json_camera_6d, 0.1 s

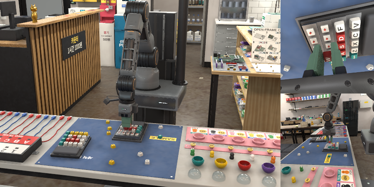R -60 135 1459, -1 95 31, 20 -30 93, 17. Base. Camera 651, 0 -95 -31
{"arm": {"position": [-0.060, 0.135, 1.459], "rotation": [-0.980, -0.070, 0.184, 0.197, -0.303, 0.932], "gripper": 0.017}, "base": [0.000, 0.000, 0.000]}

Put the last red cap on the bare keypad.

{"arm": {"position": [-0.059, 0.135, 1.460], "rotation": [-0.981, -0.066, 0.180, 0.192, -0.305, 0.933], "gripper": 0.013}, "base": [0.000, 0.000, 0.000]}
